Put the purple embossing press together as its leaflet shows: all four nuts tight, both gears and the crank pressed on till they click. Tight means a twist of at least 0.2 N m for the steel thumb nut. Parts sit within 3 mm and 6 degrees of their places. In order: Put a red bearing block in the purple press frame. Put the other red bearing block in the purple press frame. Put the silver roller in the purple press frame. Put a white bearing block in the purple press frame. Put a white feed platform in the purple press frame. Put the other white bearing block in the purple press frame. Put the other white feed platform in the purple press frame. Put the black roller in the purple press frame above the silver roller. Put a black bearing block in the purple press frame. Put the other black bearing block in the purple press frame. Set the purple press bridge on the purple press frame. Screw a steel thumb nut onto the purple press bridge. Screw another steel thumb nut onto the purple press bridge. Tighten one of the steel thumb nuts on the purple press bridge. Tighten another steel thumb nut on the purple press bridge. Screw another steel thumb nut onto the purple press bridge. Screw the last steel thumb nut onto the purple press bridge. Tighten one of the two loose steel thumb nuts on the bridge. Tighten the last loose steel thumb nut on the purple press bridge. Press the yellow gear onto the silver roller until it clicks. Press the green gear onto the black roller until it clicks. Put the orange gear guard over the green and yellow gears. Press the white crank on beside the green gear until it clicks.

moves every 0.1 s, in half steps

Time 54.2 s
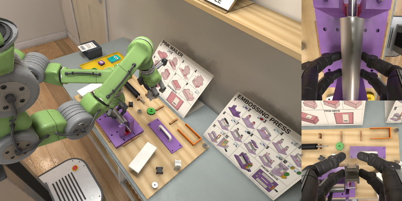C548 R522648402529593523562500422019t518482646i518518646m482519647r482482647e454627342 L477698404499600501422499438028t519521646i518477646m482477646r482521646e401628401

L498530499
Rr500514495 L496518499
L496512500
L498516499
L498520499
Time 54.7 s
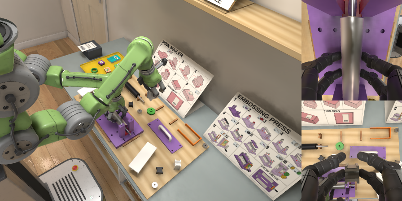C548 R522647402529593523562500422019t518482646i518518646m482519647r482482647e454627342 L477705404499600501422500438028t519521646i518477646m482477646r482521646e401630401

Rm500485495 L498510499
hold
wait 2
L498496499
L498500499t500479492i500530487m500530487r500472488
L498502499t500494498i500510497m500509497r500491497
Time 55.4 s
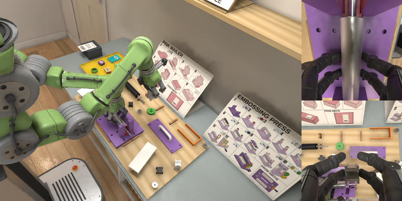C548 R522647402529593523562500422019t518482646i518518646m482519647r482482647e454627342 L477706404499600501422500438028t519521646i518477646m482477646r482521646e401631401

L498502499t500501500i500499500m500499500r500501500
Lt500501500i500499500m500499500r500501500
Lt500501500i500499500m500499500r500501500
Lt500501500i500498500m500498500r500501500
Lt500507500i500494500m500494500r500506500
Lt500513500i500488500m500488500r500512500
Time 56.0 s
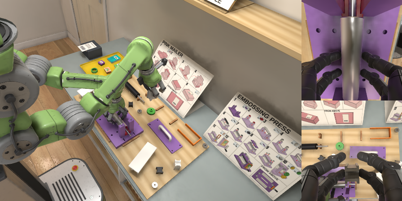C548 R522647402529593523562500422019t518482646i518518646m482519647r482482647e454627342 L477706404499600501422500438038t519526647i518472646m482472646r482526646e401631401

Rm500484495 Lt500511500i500491500m500491500
L496500500
Rr500515495 Lr500503500
hold
hold
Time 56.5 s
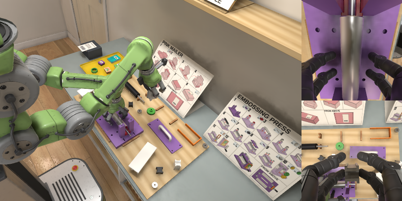C548 R522647402529593523562500422019t518482646i518518646m482518647r482481647e454627342 L477707404499600501422500438057t519537647i518464646m482464646r482536646e401631401

L498474499t500503500i500496500m500496500r500504500e498500499
L497446501501502498500t500504500r500505500
L499424504503506499500i500496500
Rm500485494 L497414509503510499500
L488412521504522500500
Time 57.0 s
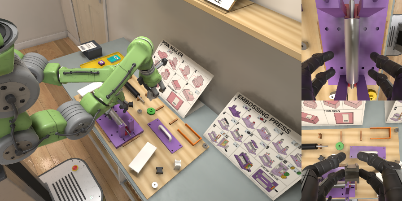C548 R522647402529593523562500422019t518482646i518518646m482518647r482481647e454628342 L477692405501600502419502441065t519541646i518459646m482460646r482541646e399627401

R494500498 L474420535504532500500
R477506494496500499500r500516494 L460434551504540500500
R454516485492500499500 L449448562504544501500
R435536480488500498500 L449460562500542504500
R423554478486500497500 L456472556498538506500
